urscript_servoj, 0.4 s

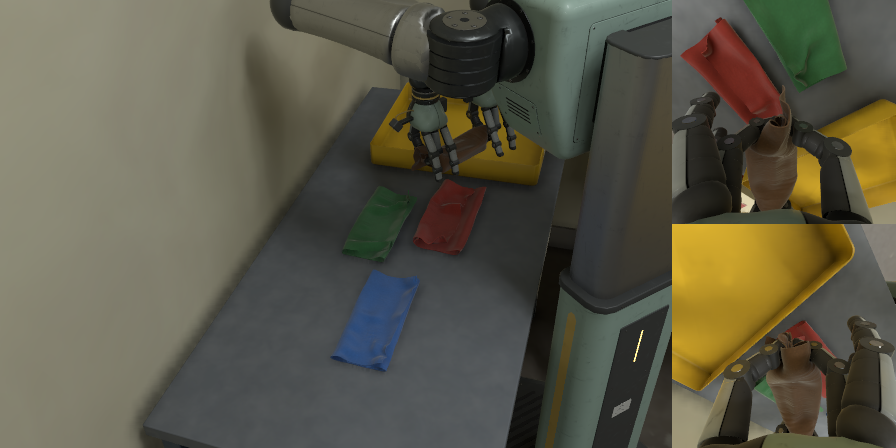R joints 93 22 -111 117 -70 -7 -1, 403 -70 136, 0 0 -100, -100 -8 0, 1, tips 0 -4 144, 23 77 145, 0 15 146, -23 87 142. L joints 94 25 -113 122 -70 -8 9, 389 96 136, 1 0 -100, 100 8 1, 0, tips 0 7 142, 23 -78 145, 0 -10 143, -23 -78 145. Torso joints 821. Base. Camera -742 836 998, 72 -32 -61, -46 -89 -7
servoj([1.6257, 0.3803, -1.9429, 2.0461, -1.2289, -0.1187, -0.0112]) # right
rq_move(254) # right
set_thumb([0.000, -0.004, 0.144]) # right
set_index([0.023, 0.077, 0.145]) # right
set_middle([0.000, 0.015, 0.146]) # right
set_ring([-0.023, 0.087, 0.142]) # right
servoj([1.6465, 0.4370, -1.9751, 2.1282, -1.2204, -0.1441, 0.1628]) # left
rq_move(255) # left
set_thumb([0.000, 0.007, 0.142]) # left
set_index([0.023, -0.078, 0.145]) # left
set_middle([0.000, -0.010, 0.143]) # left
set_ring([-0.023, -0.078, 0.145]) # left
set_torso([0.821])
set_base([0.000, 0.000, 0.0000])

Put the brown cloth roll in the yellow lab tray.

servoj([1.6522, 0.4729, -1.9713, 1.9881, -1.1980, -0.0838, -0.2991]) # right
rq_move(255) # right
set_thumb([0.000, 0.025, 0.124]) # right
set_index([0.023, 0.077, 0.146]) # right
set_middle([0.000, -0.028, 0.117]) # right
set_ring([-0.023, 0.089, 0.140]) # right
servoj([1.6206, 0.3165, -1.9266, 2.0138, -1.2470, -0.1080, 0.3366]) # left
set_thumb([0.000, -0.016, 0.128]) # left
set_middle([0.000, 0.023, 0.122]) # left
set_base([0.000, 0.000, 0.0002])
